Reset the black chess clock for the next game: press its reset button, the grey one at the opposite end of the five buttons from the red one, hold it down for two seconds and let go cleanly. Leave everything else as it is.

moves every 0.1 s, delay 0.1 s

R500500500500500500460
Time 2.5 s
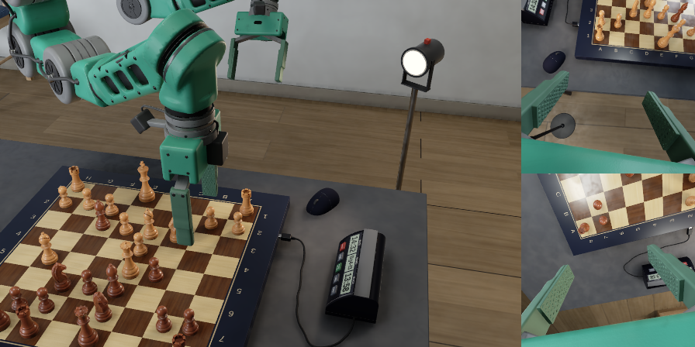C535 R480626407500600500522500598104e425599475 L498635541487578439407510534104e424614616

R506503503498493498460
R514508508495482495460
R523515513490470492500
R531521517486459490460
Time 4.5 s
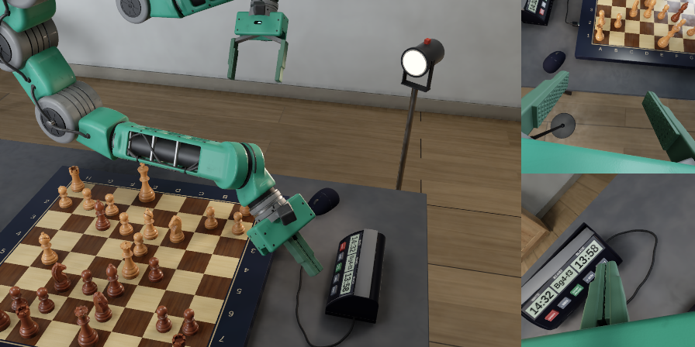C535 R531678425560565453430514430000e408631497 L498635541487578439407511534104e424614616

R500501499499500500500
hold
hold
R502504499
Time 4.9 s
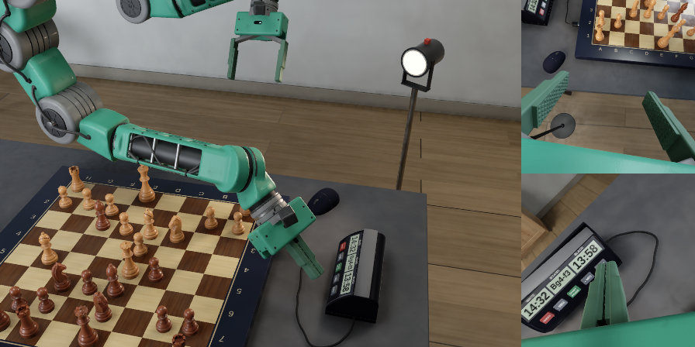C535 R531678425560564452430513430000e408632497 L498635541487578439407510534104e424614616

R505510499
R508513498
R510513498
R510512498
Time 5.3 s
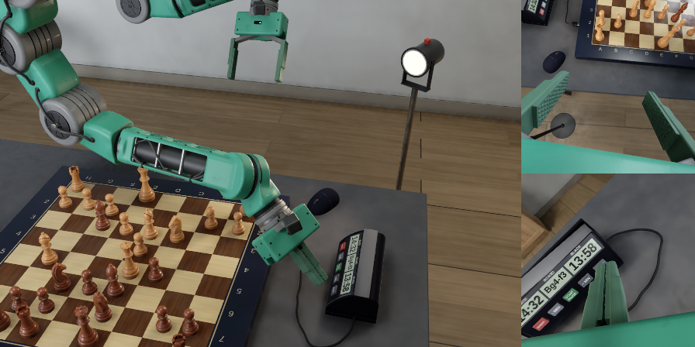C535 R533682424560564452430513430000e410632496 L498635541487578439407511534104e424614616

R508509499
R506505499
R505504499
R504504499
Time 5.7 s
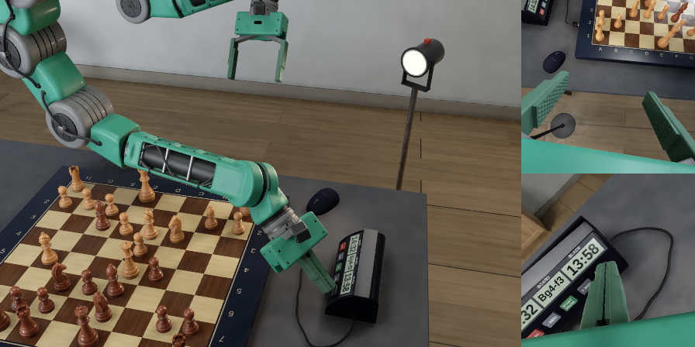C535 R537686424560564452430513430000e414633494 L498635541487578439407511534104e424614616

R503502499
R502502499
hold
hold
